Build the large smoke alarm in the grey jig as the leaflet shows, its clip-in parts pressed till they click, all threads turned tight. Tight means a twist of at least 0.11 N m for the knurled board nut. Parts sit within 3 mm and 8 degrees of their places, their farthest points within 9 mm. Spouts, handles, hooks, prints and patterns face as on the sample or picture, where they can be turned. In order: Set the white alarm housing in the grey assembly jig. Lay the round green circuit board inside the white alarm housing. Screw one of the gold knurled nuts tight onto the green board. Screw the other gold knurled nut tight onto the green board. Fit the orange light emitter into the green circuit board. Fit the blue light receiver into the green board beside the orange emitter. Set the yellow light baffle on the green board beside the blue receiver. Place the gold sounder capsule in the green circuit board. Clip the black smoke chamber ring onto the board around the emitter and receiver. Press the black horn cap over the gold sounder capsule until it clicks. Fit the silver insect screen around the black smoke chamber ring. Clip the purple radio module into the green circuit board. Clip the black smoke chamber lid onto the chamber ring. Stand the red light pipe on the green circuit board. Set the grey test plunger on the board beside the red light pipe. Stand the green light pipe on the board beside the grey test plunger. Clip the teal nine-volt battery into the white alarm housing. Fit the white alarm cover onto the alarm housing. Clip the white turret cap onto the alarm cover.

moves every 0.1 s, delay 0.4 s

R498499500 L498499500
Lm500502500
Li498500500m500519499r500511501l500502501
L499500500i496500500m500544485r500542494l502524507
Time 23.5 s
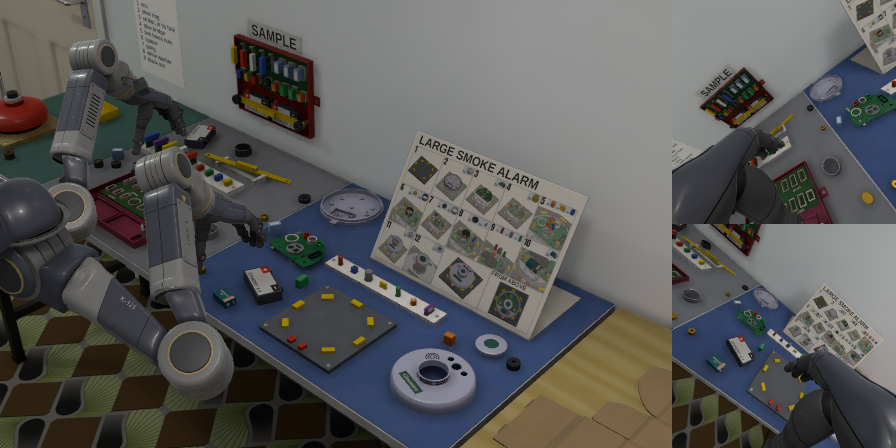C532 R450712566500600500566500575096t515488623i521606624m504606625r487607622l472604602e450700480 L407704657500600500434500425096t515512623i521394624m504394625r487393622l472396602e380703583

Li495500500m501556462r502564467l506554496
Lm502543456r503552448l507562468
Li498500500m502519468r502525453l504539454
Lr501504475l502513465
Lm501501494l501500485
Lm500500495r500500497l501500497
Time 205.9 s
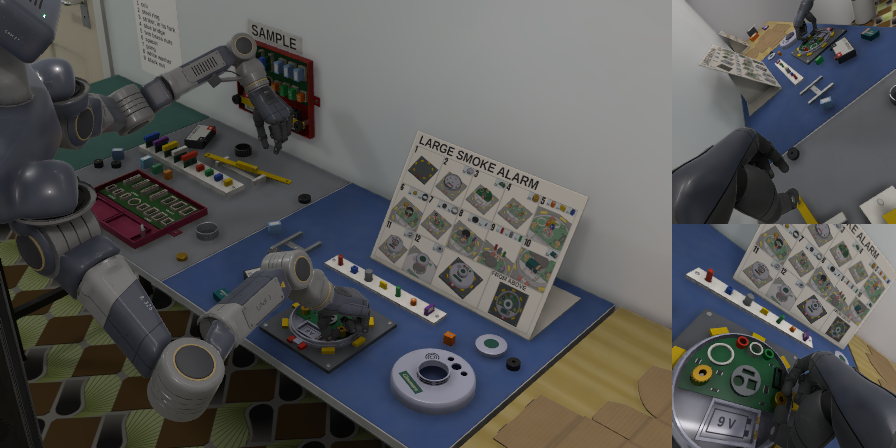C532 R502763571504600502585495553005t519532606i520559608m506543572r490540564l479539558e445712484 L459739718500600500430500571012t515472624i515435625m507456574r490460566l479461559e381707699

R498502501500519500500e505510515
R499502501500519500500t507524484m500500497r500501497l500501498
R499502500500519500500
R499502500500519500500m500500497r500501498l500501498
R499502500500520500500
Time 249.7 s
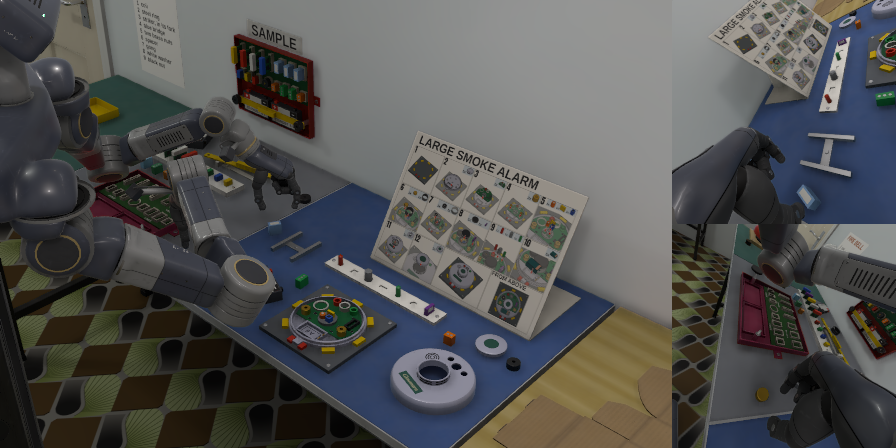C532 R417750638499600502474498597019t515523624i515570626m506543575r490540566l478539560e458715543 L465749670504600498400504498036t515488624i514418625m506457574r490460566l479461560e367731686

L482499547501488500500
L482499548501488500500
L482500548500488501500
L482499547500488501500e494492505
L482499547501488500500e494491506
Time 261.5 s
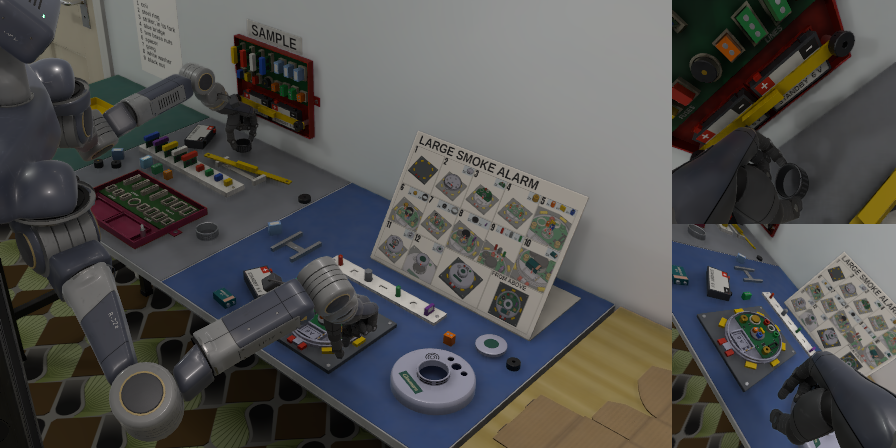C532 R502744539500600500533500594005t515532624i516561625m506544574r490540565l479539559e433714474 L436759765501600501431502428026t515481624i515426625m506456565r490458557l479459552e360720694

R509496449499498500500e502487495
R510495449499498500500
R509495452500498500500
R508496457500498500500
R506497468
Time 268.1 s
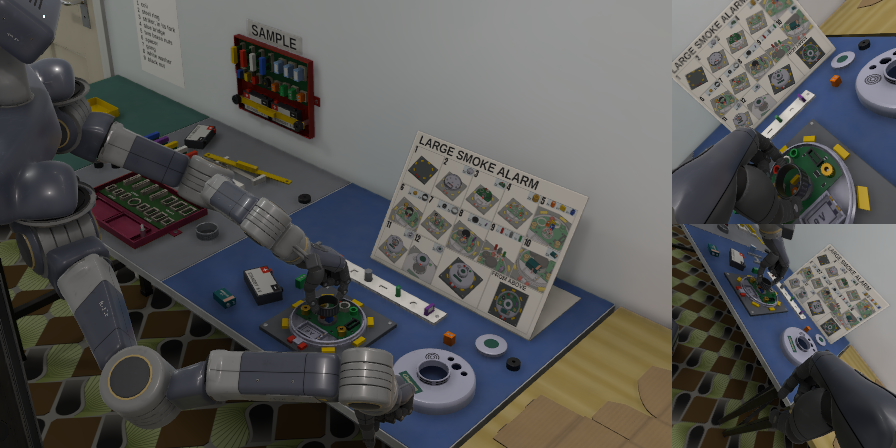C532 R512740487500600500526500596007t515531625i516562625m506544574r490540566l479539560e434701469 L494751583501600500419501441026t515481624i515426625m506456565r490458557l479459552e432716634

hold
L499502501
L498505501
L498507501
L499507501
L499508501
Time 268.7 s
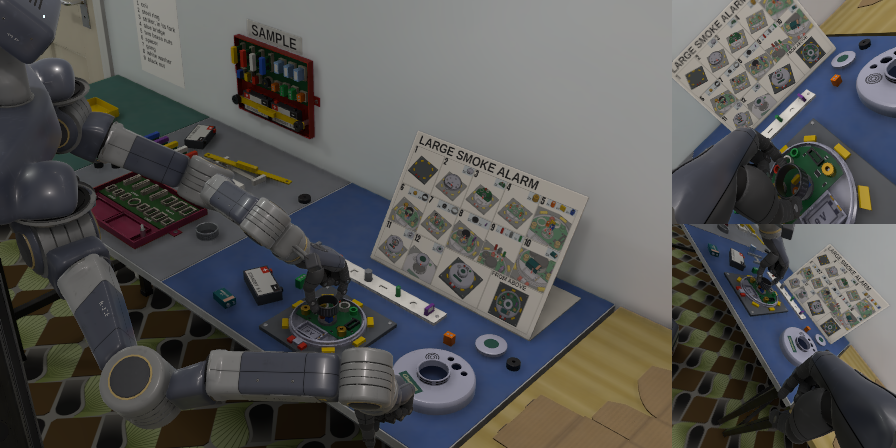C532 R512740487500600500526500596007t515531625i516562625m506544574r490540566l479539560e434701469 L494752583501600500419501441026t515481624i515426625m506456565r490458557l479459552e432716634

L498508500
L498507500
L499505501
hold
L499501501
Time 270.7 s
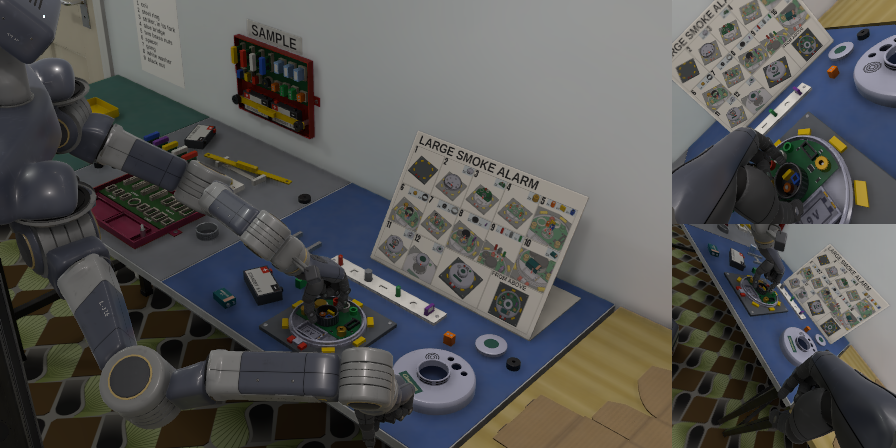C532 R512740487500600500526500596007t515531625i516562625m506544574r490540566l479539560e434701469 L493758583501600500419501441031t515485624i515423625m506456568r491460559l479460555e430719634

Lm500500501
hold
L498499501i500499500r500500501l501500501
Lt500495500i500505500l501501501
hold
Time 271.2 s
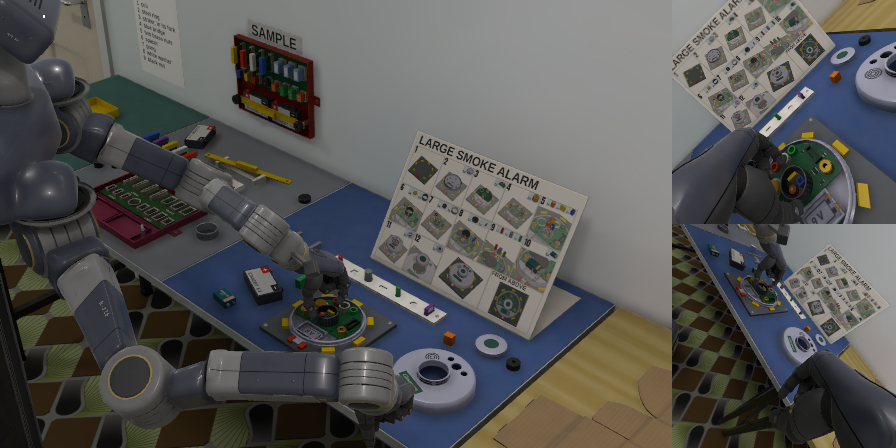C532 R512740487500600500526500596007t515531625i516562625m506544574r490540566l479539560e434701469 L493754583502600501419502441031t515485624i515422625m506456574r491460565l478460558e431718634

Lt500495500
Lt500495500i500504500
Lt500496500i500504500
Lt500496500i500504500
Lt501496499
Lt501486497i502514497m500500498r499500498l500499498
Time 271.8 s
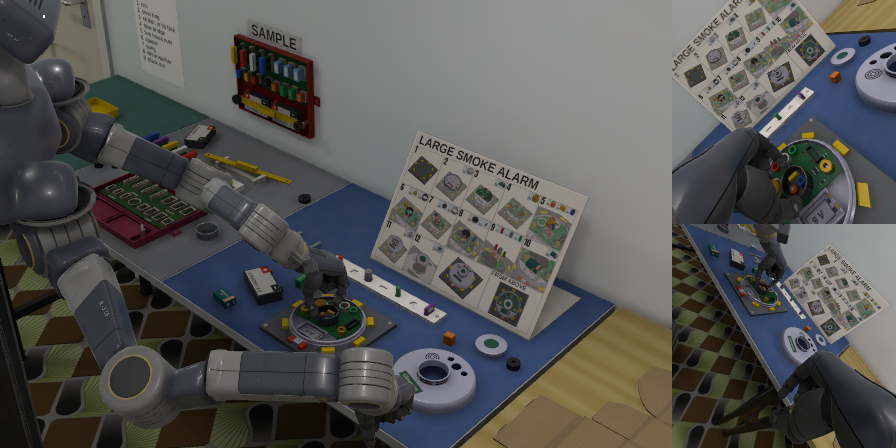C532 R512740487500600500526500596007t515531625i516562625m506544574r490540566l479539560e434701469 L493754583502600501419502441024t515480625i515426625m506456574r491460566l479461560e431718634

Lt500496499i500504499m501500500r499500500l500499500
Lt501489497i502511497m500500498r500500498l500500498
Lt499506502i499494502m500500501r500500501l500501501
hold
Lt499508502
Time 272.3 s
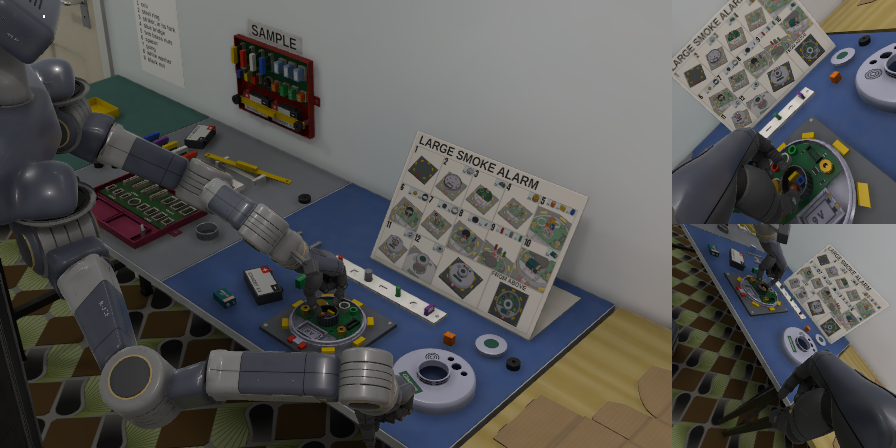C532 R512740487500600500526500596007t515531625i516562625m506544574r490540566l479539560e434701469 L493754583502600501419502441009t516470623i516436624m506457573r490460565l479461559e431718634

hold
hold
hold
hold
hold
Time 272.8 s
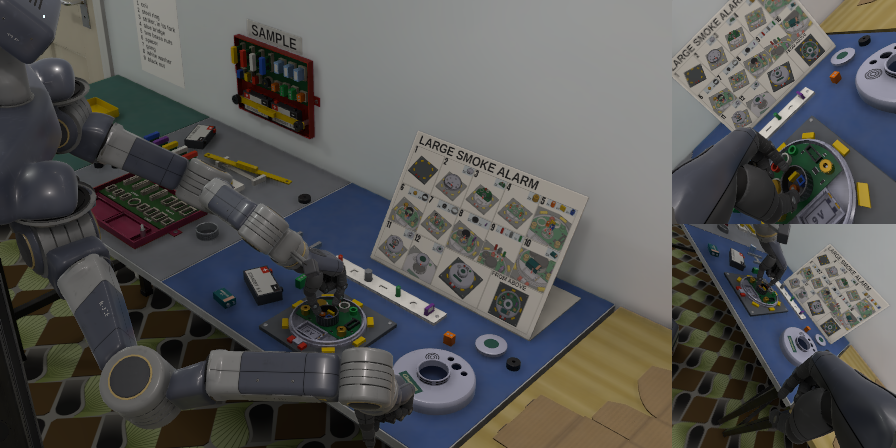C532 R512740487500600500526500596007t515531625i516562625m506544574r490540566l479539560e434701469 L493754583502600501419502441015t515474624i515432626m506457574r490460566l479461559e431718634

L499502501
L499505501
L499507501
L499508500
L499511500
L499513501i500499500
L499516501
L498517501t501501501
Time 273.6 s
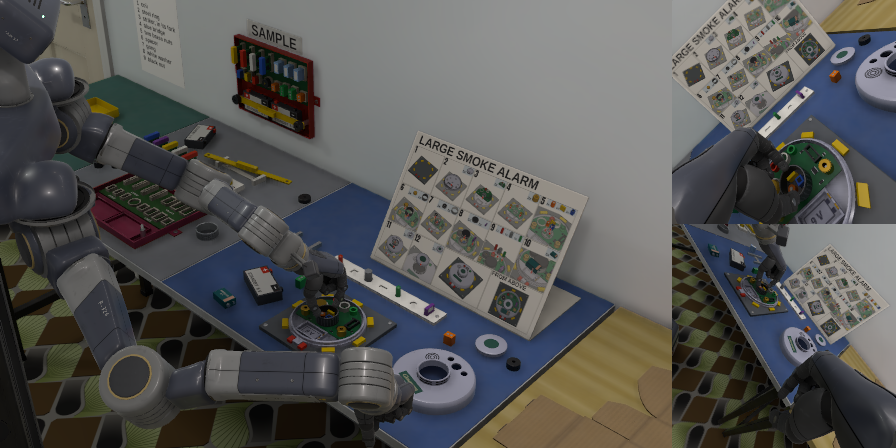C532 R512740487500600500526500596007t515531625i516562625m506544574r490540566l479539560e434701469 L493755583502600501419503441015t515475624i515432625m506457574r490460566l479461559e431719634

L498518501t502501501
Lt502499500i501503500
Lt502494499i502508499m500500498r500499498l500499498
Lt502488498i502513497m500500497r500500497l501500497
L498517501t502487498i502514497r500500498l501500498
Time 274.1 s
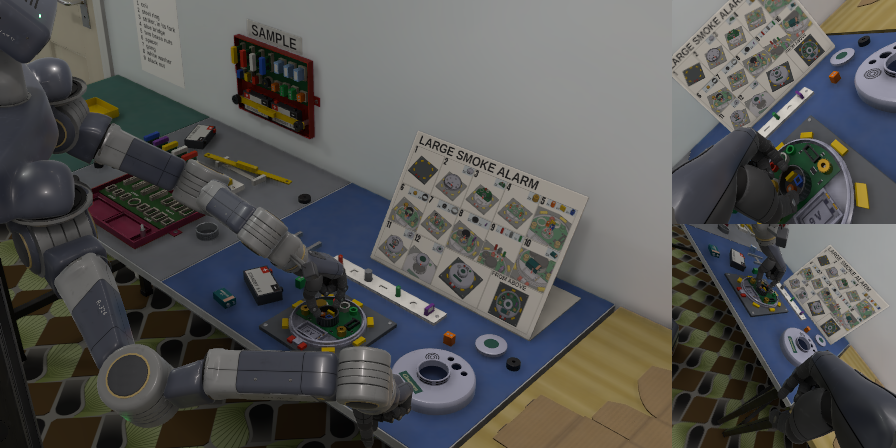C532 R512740487500600500526500596007t515531625i516562625m506544574r490540566l479539560e434701469 L493755583503600501419503441015t514474624i515431625m506457574r490460566l479461559e430719634

L498513501t502491499i502509498m500500499e500501501
L498509501t502499500i501502499m500500502r500500502l500500502
L498505501t501505501i500497500
L498500501t501505501i500496501r500500502
L498493502t501506501i500495501m500500502l500500501
L497487506500501500500t501506501
L495484521500503499500t500503500i500499500
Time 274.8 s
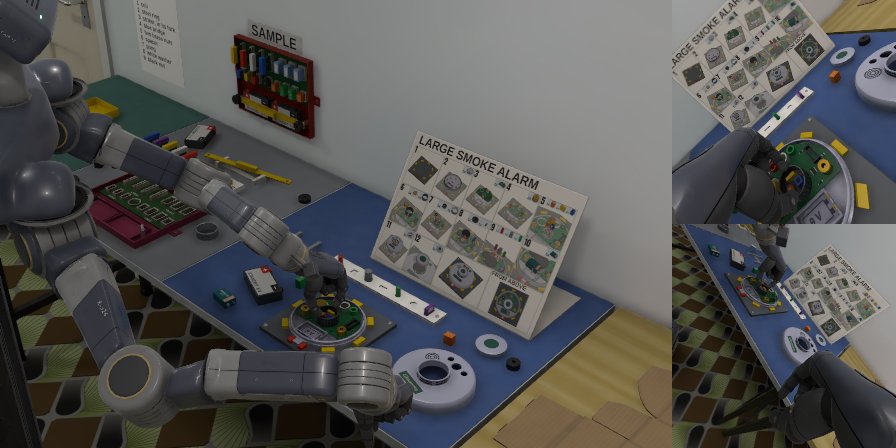C532 R512740487500600500526500596007t515531625i516562625m506544574r490540566l479539560e435702469 L494755583503600501419503441014t514473624i515432625m507456572r490460564l479461557e431718634

L494486537500504499500t500502500i500499500
L493492547500505500500e488506541
L493497551500506500500e483507544
L493499552500507500500e477508543
L492499551500507500500e474508540
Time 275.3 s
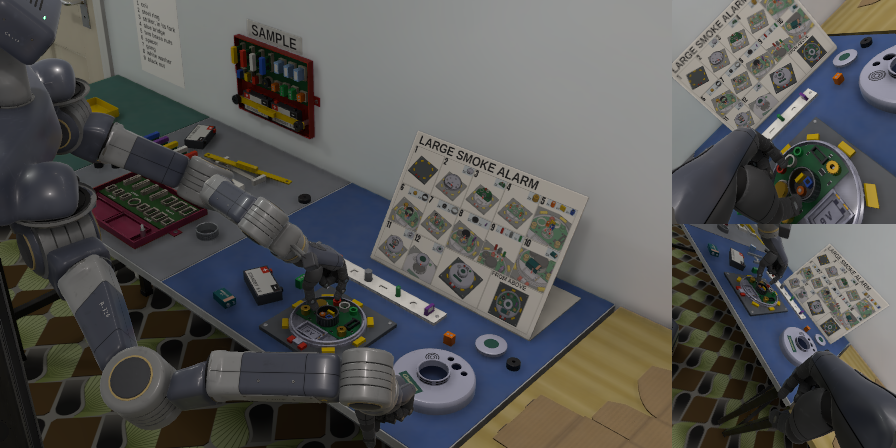C532 R512740487500600500526500596007t515531625i516562625m506544574r490540566l479539560e434702469 L493751587502600501418502443023t515480625i515427626m507457575r490460566l478461559e431718638

L492499551500506500500e472508537
L492500552500506500500e470507534
L493500552500507500500e468505532
L492500552500507500500e467504528
L492500552500506500500e467503524
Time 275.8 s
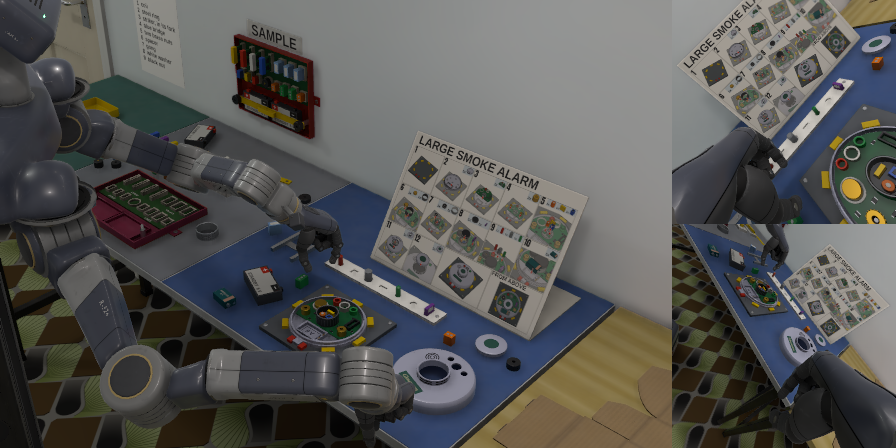C532 R512740487500600500526500596007t515531625i516562625m506544574r490540566l479539560e434701469 L490749614502600501412503452024t515481624i515427626m507457575r490460566l478461559e420722662

L493499552500506500500e468502521
L493500552500506500500e469500519
L492500552500506500500
L492500552500506500500
L493500552500506500500
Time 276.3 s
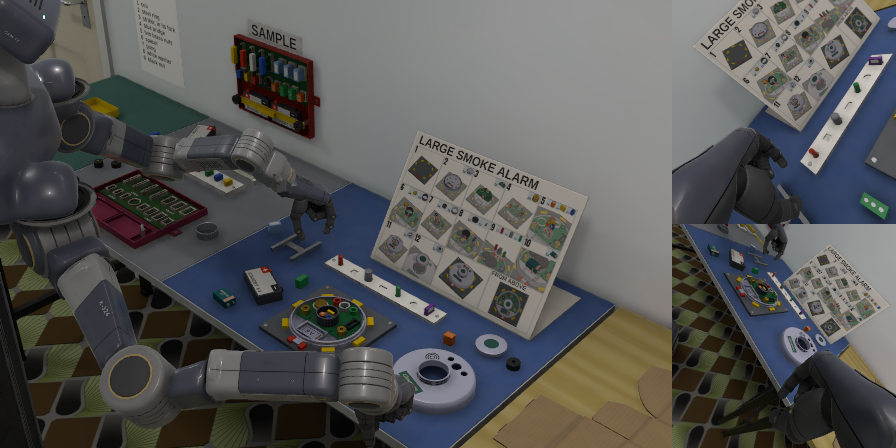C532 R512740487500600500526500596007t515531625i516562625m506544574r490540566l479539560e434702469 L486749642502600501407502463024t515481624i515427626m507457575r490460566l478461559e402726679

L493499552501507500500e478493512
L492499552501507500500e481491512
L492501552500506500500e484492510
L493503551500506500500e488493508
L494508546500506499500e491496505
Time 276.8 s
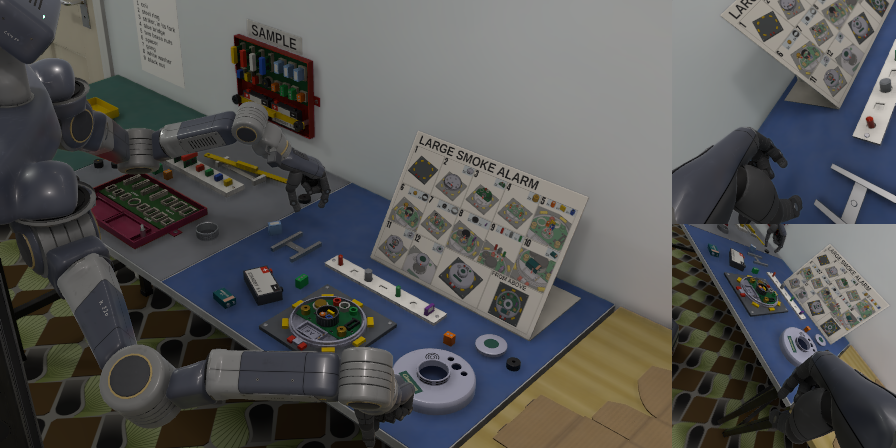C532 R512740487500600500526500596007t515531625i516562625m506544574r490540566l479539560e434702469 L483749670502600500403502475024t515481624i515427626m507457575r490460566l478461559e385726687

L494514537500505499500
L496517523
L498515509501501500500
L499509501
L499503500
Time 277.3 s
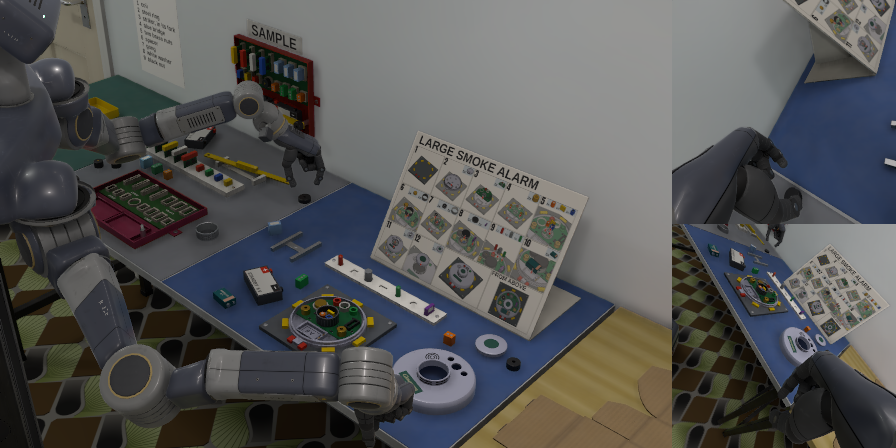C532 R512740487500600500526500596007t515531625i516562625m506544574r490540566l479539560e434702469 L479751698502600500401502487024t515481624i515427626m507457575r490460566l478461559e377722692

L499500500500500500500
hold
L499500500
L499505499
L499510499
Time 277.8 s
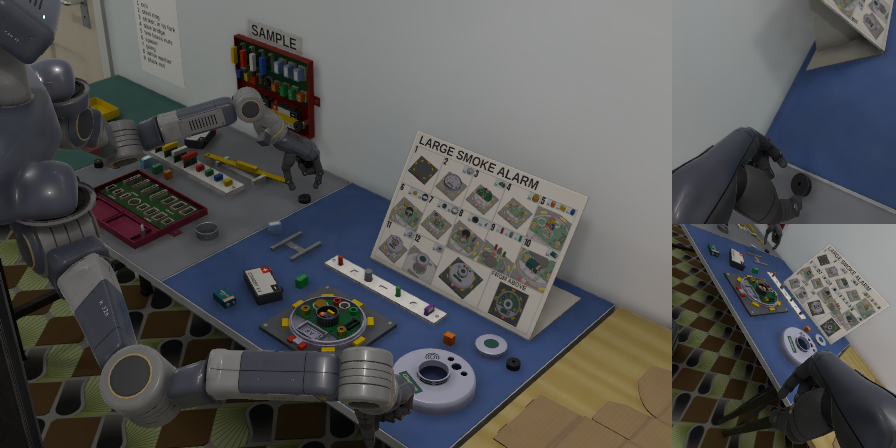C532 R512740487500600500526500596007t515531625i516562625m506544574r490540566l479539560e434702469 L478757704502600500401502489024t515481624i515427626m507457575r490460566l478461559e376723691

L499512499
L499512499
L499511500
L499510500
hold
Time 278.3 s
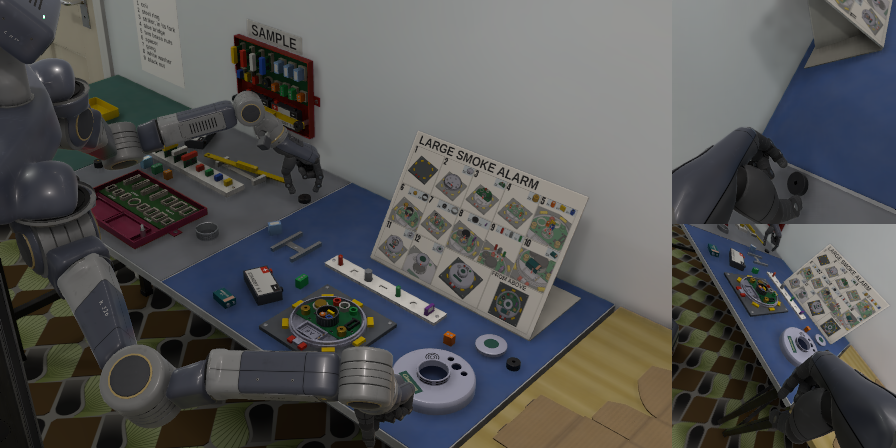C532 R512740487500600500526500596007t515531625i516562625m506544574r490540566l479539560e434702469 L478760704502600500401502489024t515481624i515427626m507457575r490460566l478461559e376724690

L499502500t500499500
hold
Lt500491500i500509500
L499502500t500498500i500503500
Lt501492499i501507499m500500498r500500499l500500499
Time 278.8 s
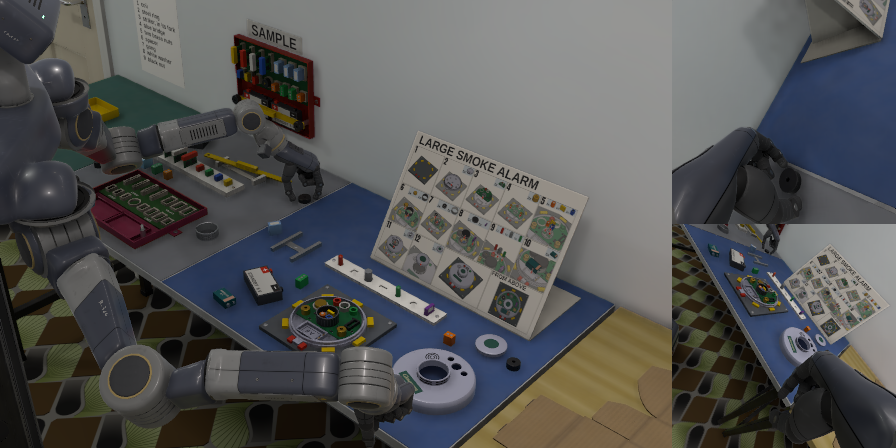C532 R512740487500600500526500596007t515531625i516562625m506544574r490540566l479539560e434702469 L478764704502600500401502489024t515481624i515427626m507457575r490460566l478461559e376727689

Lt501485497i501511497m500500497r500500497l501500497
Lt501482496i501514496m500500497
Lm500500497r500500497l501499497
L500500500m500500497r500500497l501499497
L500497500m500500497
L499493500i502511497m500500497r500500497l500500498
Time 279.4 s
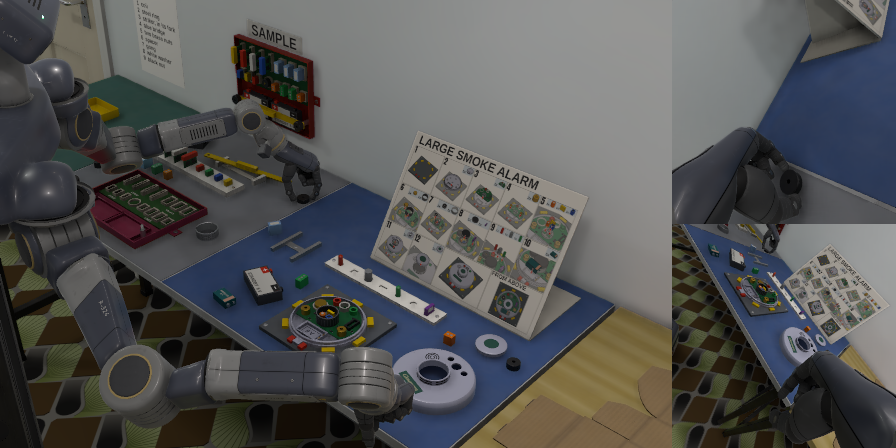C532 R512740487500600500526500596007t515531625i516562625m506544574r490540566l479539560e434702469 L478764704502600500401502489017t515477624i516434625m507456573r490460565l478461558e376726689

L499490500m500500497r500499497l500500498
L498492500
Lm500500497r500499498l500499498
hold
Lm500500497r500499498
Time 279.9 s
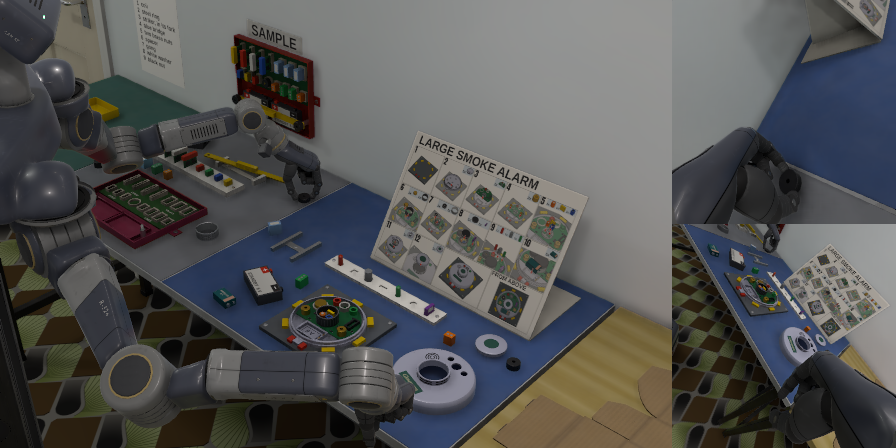C532 R512740487500600500526500596007t515531625i516562625m506544574r490540566l479539560e434702469 L479763704502600500401502489014t514475624i515435625m507456569r490460560l479460554e376726689

hold
Lm500499498l500499499
Lr499499499
hold
hold
L500492499e502493504
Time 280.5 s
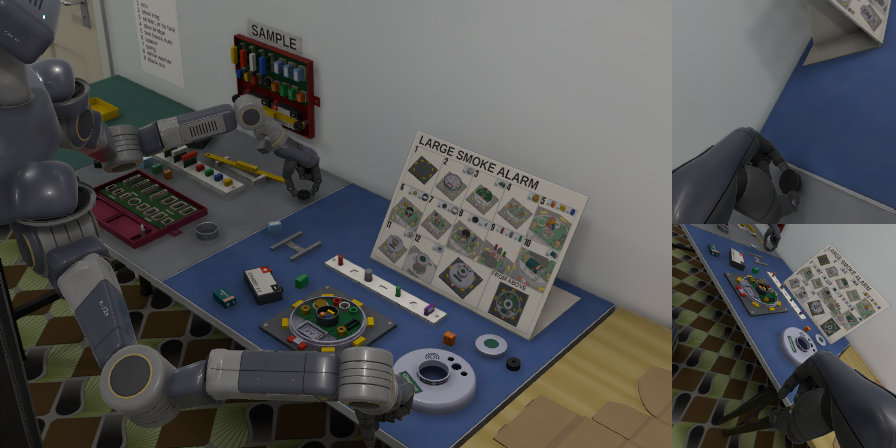C532 R512740487500600500526500596007t515531625i516562625m506544574r490540566l479539560e434702469 L478761704502600500401502489014t514475624i516435625m507456563r490458556l478459551e376726689

L500484498
L500476490500501500500
L501472479499502500500
L503477464500504500500
L504487452500505500500e509499499
L505495446500505500500e511502497
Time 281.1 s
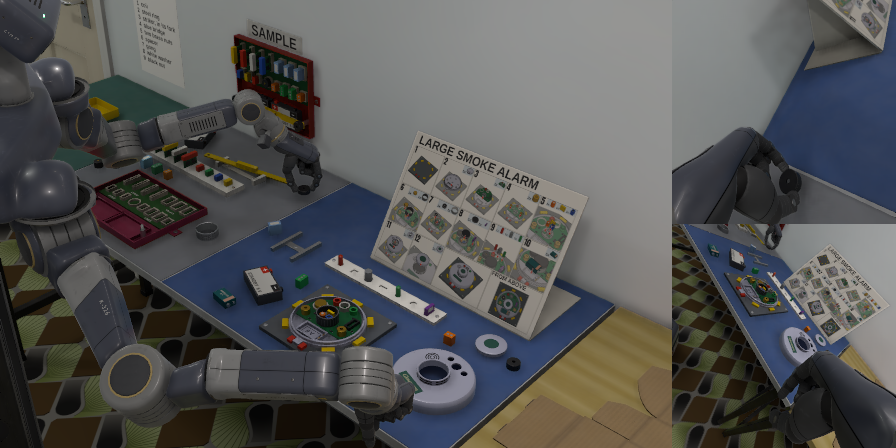C532 R512740487500600500526500596007t515531625i516562625m506544574r490540566l479539560e434701469 L479757703502600500401502489015t514475624i516435625m507455563r490458556l478458551e376724691

L505498446500505500500e514504495
L505499446499505500500e516504493
L505499446499505500500e518503492
L505500446499505500500e520502491
L505500446499505500500e522502490
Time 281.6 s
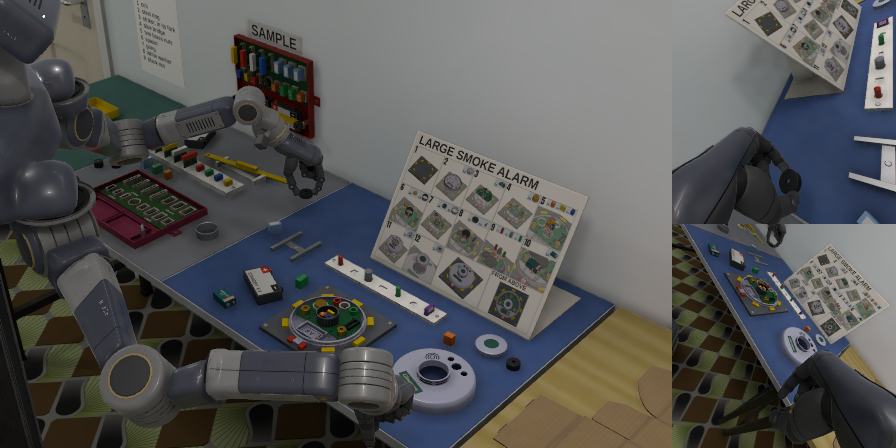C532 R512740487500600500526500596007t515531625i516562625m506544574r490540566l479539560e434702469 L481749680502600500400502497015t514475624i516435625m507455563r490458556l478458551e380723691

L505500447500505500500e525501489
L505499447500505500500e527500488
L505499446499505499500e528498486
L504499446499505499500
L504499447500505500500
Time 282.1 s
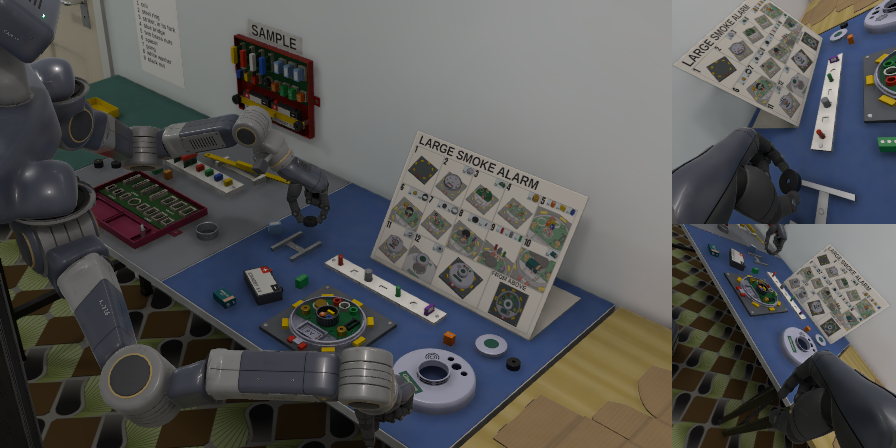C532 R512740487500600500526500596007t515531625i516562625m506544574r490540566l479539560e434701469 L484749650502600499400502506015t514475624i516435625m507455563r490458556l478458551e389724686

L505499447500505500500
L505500447499505499500e531494477
Re501497499 L505501448499505499500e529493476
L504505452500504500500e525495474
L503510459500504500500e518499476
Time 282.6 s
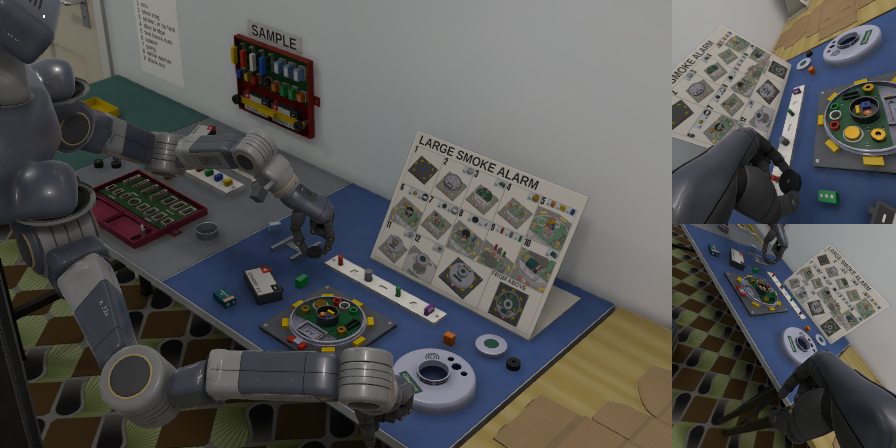C532 R512740487500600500526500596007t515531625i516562625m506544574r490540566l479539560e434701469 L487749620502600499401502516015t514475624i516435625m507455563r490458556l478458551e405724678

L501514476e508503485
L499515491t503487498r500499500
L499509499
hold
hold
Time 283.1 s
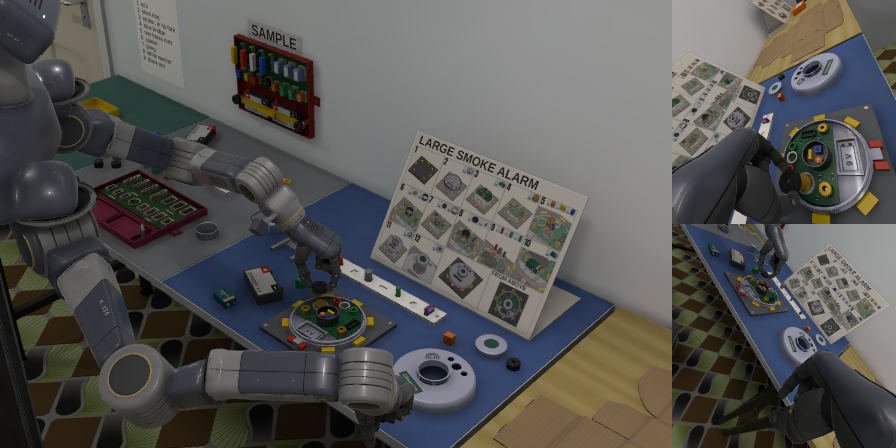C532 R512740487500600500526500596007t515531625i516562625m506544574r490540566l479539560e434701469 L490752594502600499403502524015t514475624i516435625m507455563r490458556l478458551e419721665

hold
L499503502502500500500t500487497
L500507503503500500500
L500508502
L499506501
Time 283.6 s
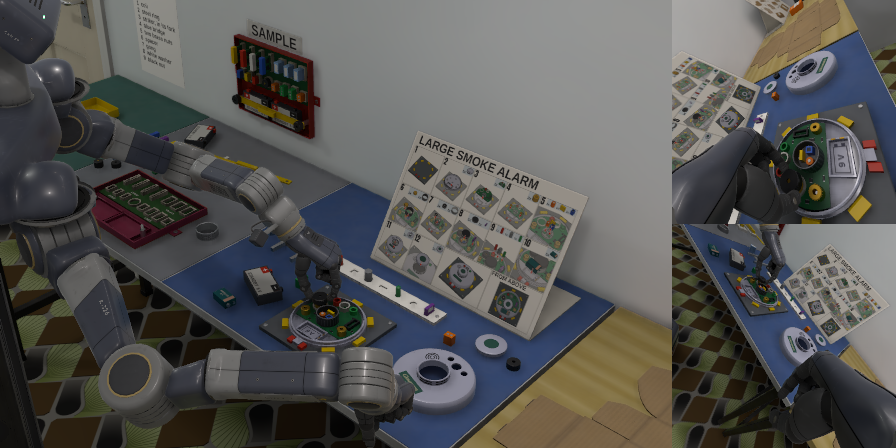C532 R512740487500600500526500596007t515531625i516562625m506544574r490540566l479539560e434701469 L490755593502600498403502524015t516475625i516435625m507455563r490457556l478458551e419723663

L498503501
L498501501
hold
hold
Lt501491498i501509498
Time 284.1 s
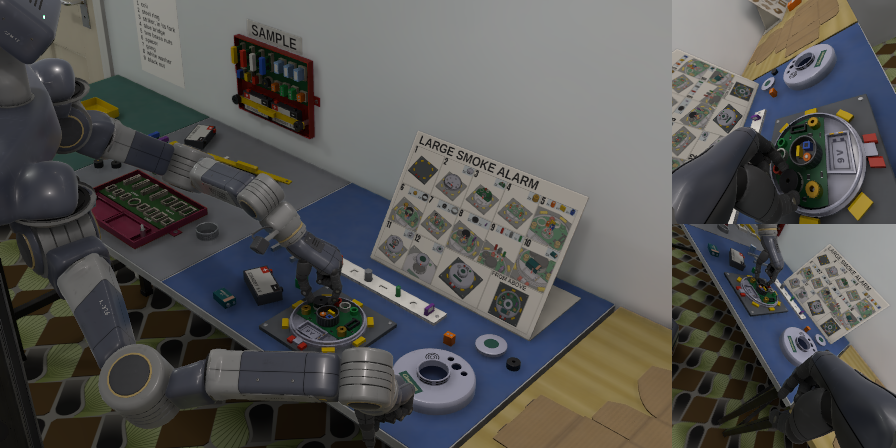C532 R512740487500600500526500596007t515531625i516562625m506544574r490540566l479539560e434701469 L491759594502600501403502524015t515474624i516435625m507455563r490457556l478458551e418724663

L499499501t500497500i500502500
L498496501500500499500t500501500i500499500
L498493501499500497500t500502500i500498500
L498491501498500497500t500503500i500497500
L497491501498500497500i500498500
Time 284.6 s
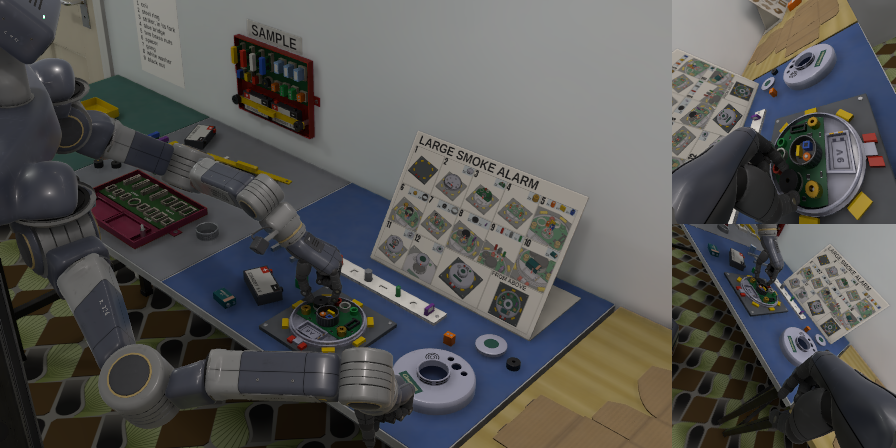C532 R512740487500600500526500596007t515531625i516562625m506544574r490540566l479539560e434701469 L491759594502600501403502524015t515474624i515434625m507455563r490457556l478458551e418724663

Lt500502500m500500501
L499498501499500499500i500499500m500501505r500500503l500501501
Li500498500m500502507r500501504l501502505
Lt501493500i500504500m499501510r500503510l501502509
Lt501494500i500504500
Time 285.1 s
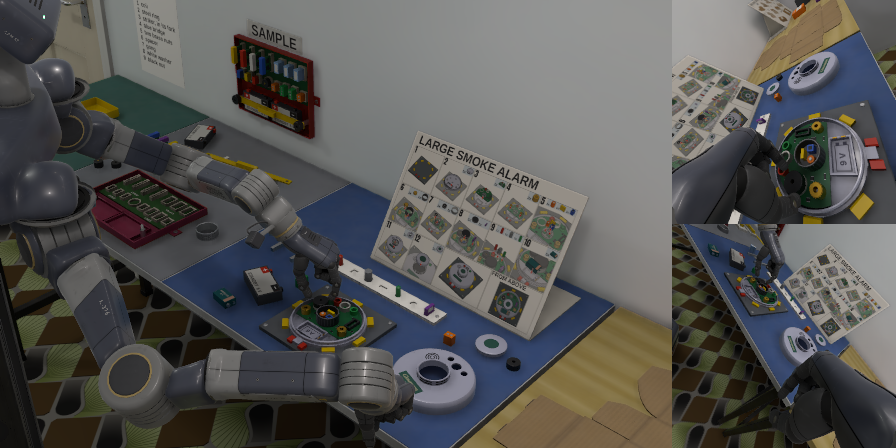C532 R512740487500600500526500596007t515531625i516562625m506544574r490540566l479539560e434701469 L490755594506600499403506524020t514478625i515431625m507455563r490457556l478458551e417724664

Lt501494500
Lt500495500i500504500l500500501
Lt500495500i500504500
Li500504500
Lt500495500i500505500
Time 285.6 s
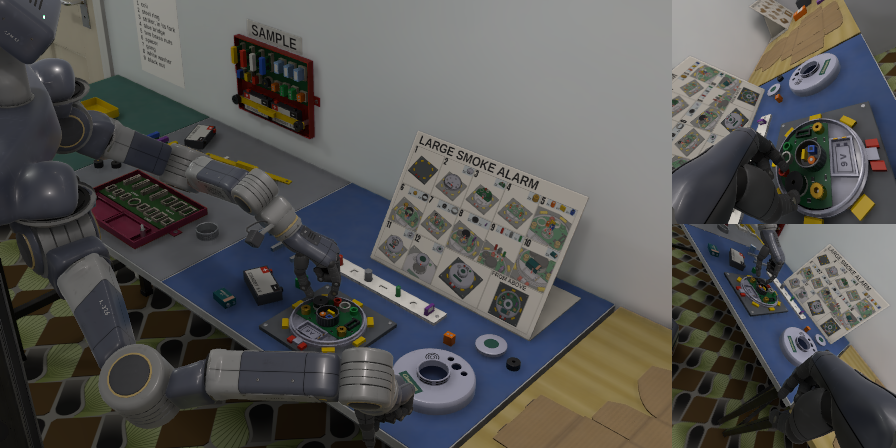C532 R512740487500600500526500596007t515531625i516562625m506544574r490540566l479539560e434701469 L490755594507600498403507524013t515473625i515433625m506457573r490460566l479461559e417725664

Lt500495500i500505500
Lt500495500i500505500
Lt500495500i501505500
Lt500495500i501505500
Lt500495500i501505500
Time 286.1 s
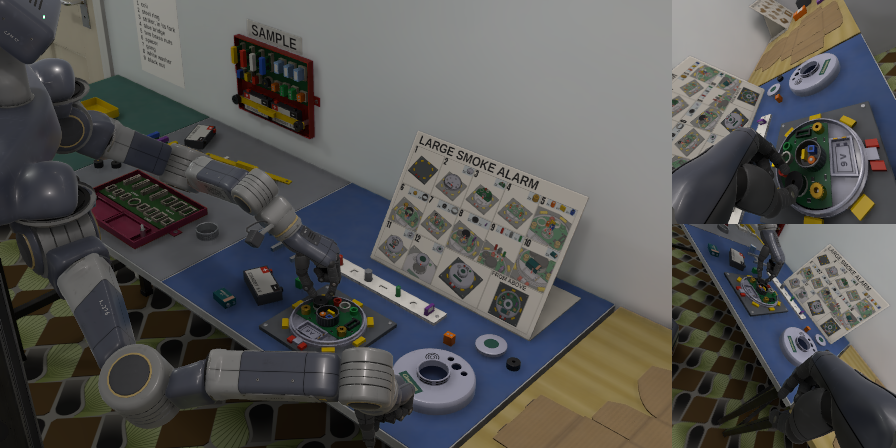C532 R512740487500600500526500596007t515531625i516562625m506544574r490540566l479539560e434701469 L490755594507600498403507524004t515467625i516438625m506457574r490460566l478461560e417725664

Lt499495500i500505500
Lt500497499i500502499
L498501501t500493498i501507498m500500498r500500498l501500498
L498503501t501492497m500500497r500500497l501500497
L499505501t501494498i501505498
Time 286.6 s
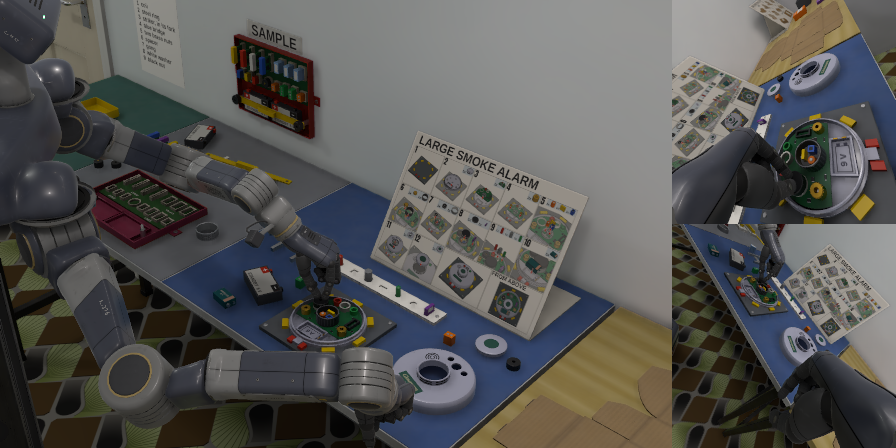C532 R512740487500600500526500596007t515531625i516562625m506544574r490540566l479539560e434701469 L490755594507600498403507524000t515460625i517446626m506457574r490460566l478461560e417725664

L499506501i501505498m500500497r500500497l500500497
L499508501t501493498i501507498m500500497
L500511501i501507498r500499498l500499498
L500513502t501494498m501500497r500499498l500499498
L500516502r500499498
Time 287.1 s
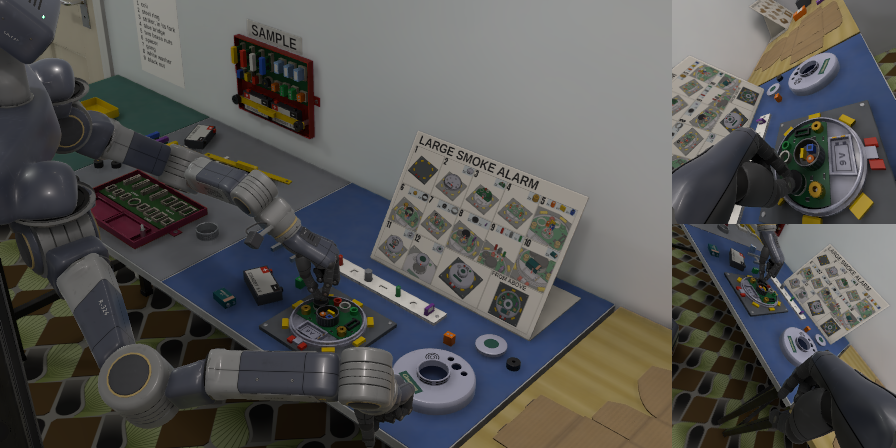C532 R512740487500600500526500596007t515531625i516562625m506544574r490540566l479539560e434701469 L490756594507600498403507524000t515458624i517447626m506457571r490460564l479461557e416725664

Lm500499498r500499498
L500517502
hold
hold
L501512502t501496499i501506498m500500501e500500501
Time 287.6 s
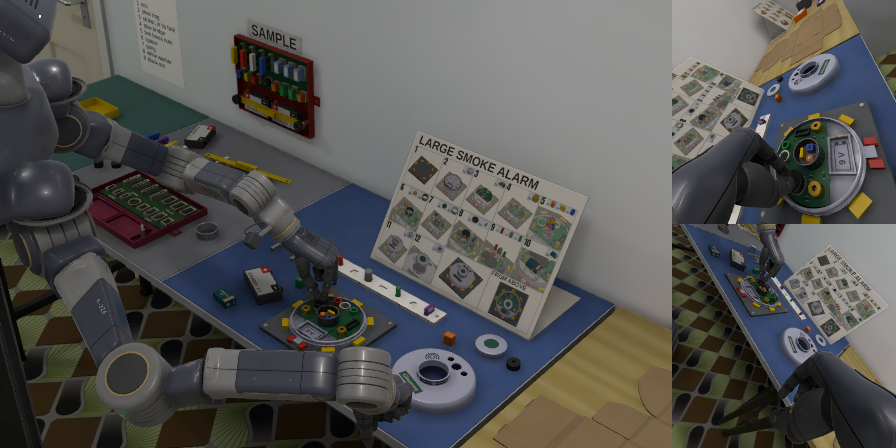C532 R512740487500600500526500596007t515531625i516562625m506544574r490540566l479539560e434701469 L490756594508600497403508524000t515457624i517446626m507456567r490459560l478460554e415726664

L501508502t501502500i500500499m500501504r500500502l500500502
L500504502t500508500i499494499m500501507r500500504l500501504
L499499501t500510501i499492500m500501507r500501504
L499492501t499511501m500500502r500500502l500500503
L498485501t499511501m500500502r500500502
L498481501t500504500r500500502l501500502
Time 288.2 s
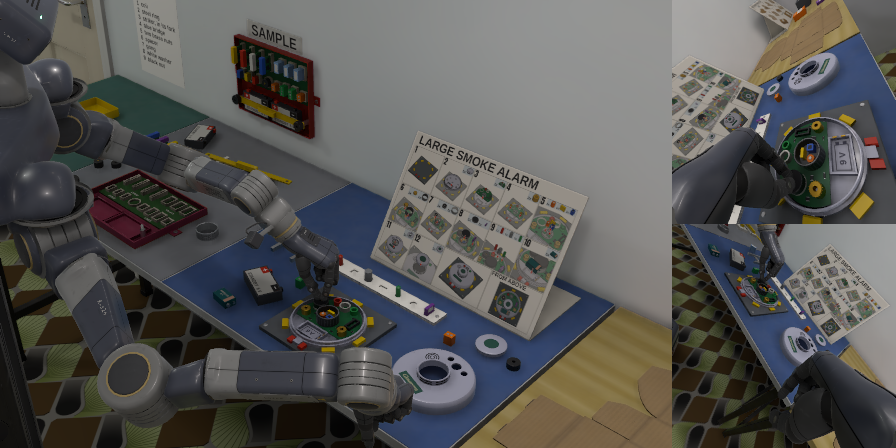C532 R512740487500600500526500596007t515531625i516562625m506544574r490540566l479539560e434701469 L490756594507600498403507524000t515458624i517446626m506456569r490459560l478460555e416725665

L498482500t501500500
L499488500t500498500
Lr500501501
L499500501
hold
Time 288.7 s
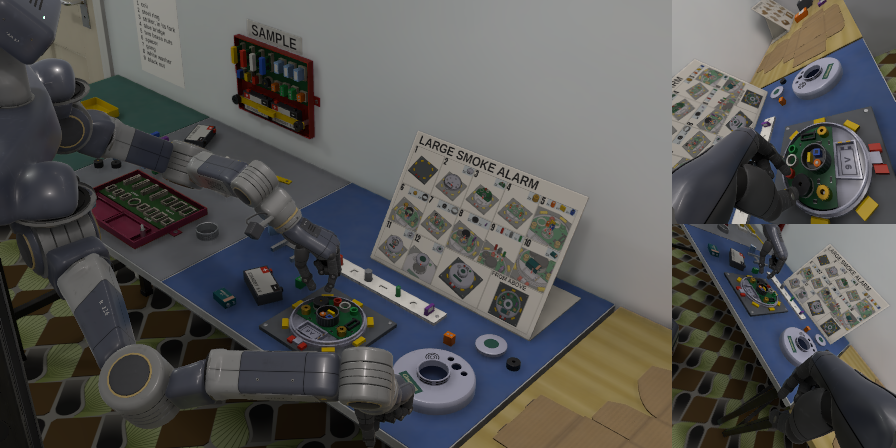C532 R512740487500600500526500596007t515531625i516562625m506544574r490540566l479539560e434701469 L490750595507600498403507524007t515470624i516439626m506457574r490459565l478460559e418723665

hold
hold
hold
L499500502
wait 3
B500498503
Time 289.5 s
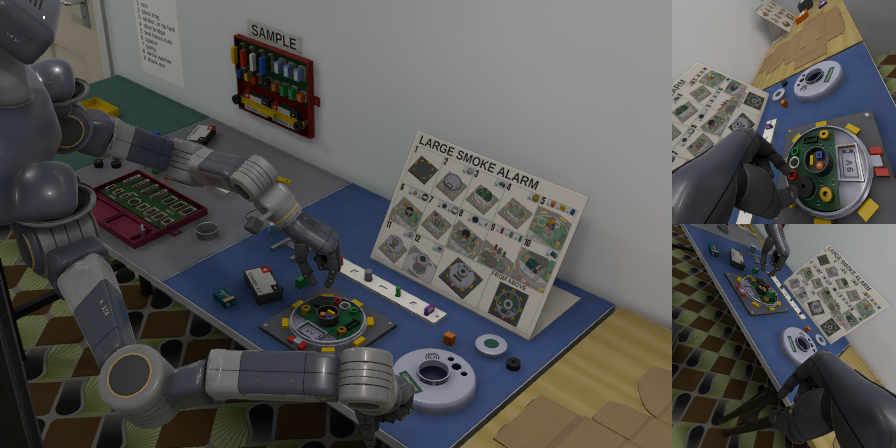C532 R512740487500600500526500596007t515531625i516562625m506544574r490540566l479539560e434701469 L490748595507600498403507524005t515468624i516439626m506457575r490460566l479461560e419722665

B501493513
B503485527
B505477541
B506471552
B508466562
B509462569
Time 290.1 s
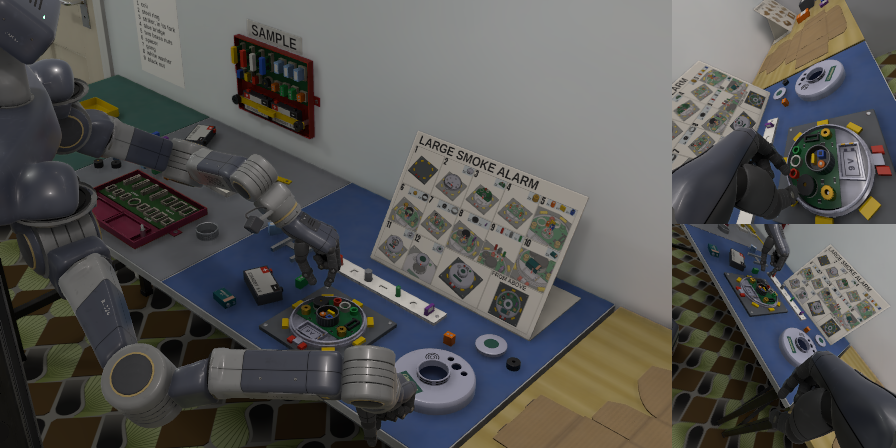C532 R514740489500600500525500597007t515531625i516562625m506544574r490540566l479539560e436701469 L490748596507600498403507522005t515468624i516439626m506457575r490460566l479461560e418722665

B509460572
B509460573
L498499500 B510462571
B509464567
B507468559
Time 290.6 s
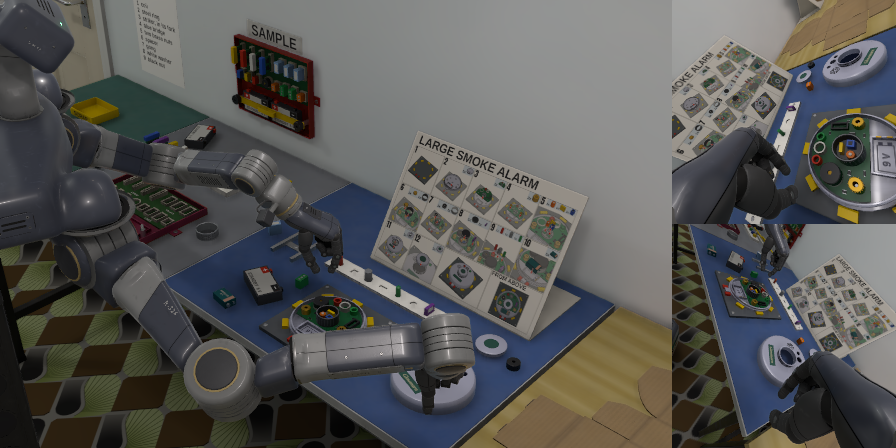C532 R537740507500600500504500600007t515531625i516562625m506544574r490540566l479539560e465701472 L492748608507600500400507502005t515468624i516439626m506457575r490460566l479461560e406722660

B506474549
B504480536
B502487523
hold
hold
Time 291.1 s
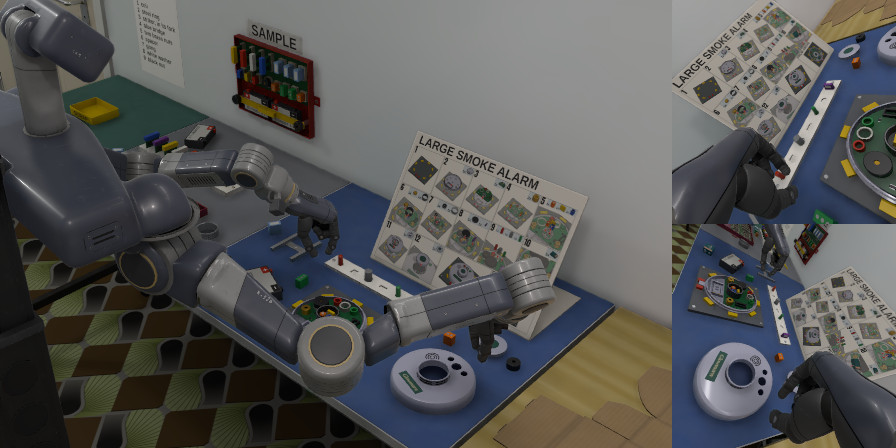C532 R559740538500600500478500598007t515531625i516562625m506544574r490540566l479539560e498701485 L490748622507600501403507476005t515468624i516439626m506457575r490460566l479461560e393722651

hold
hold
hold
hold
hold
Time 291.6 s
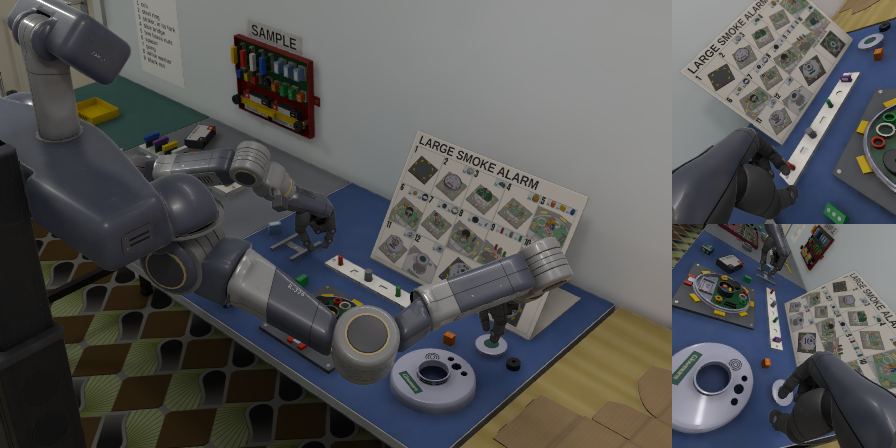C532 R564740547500600500471500596007t515531625i516562625m506544574r490540566l479539560e507701490 L488748626507600502405507469005t515468624i516439626m506457575r490460566l479461560e390722648

hold
hold
L496494502
L491490505
L480489511
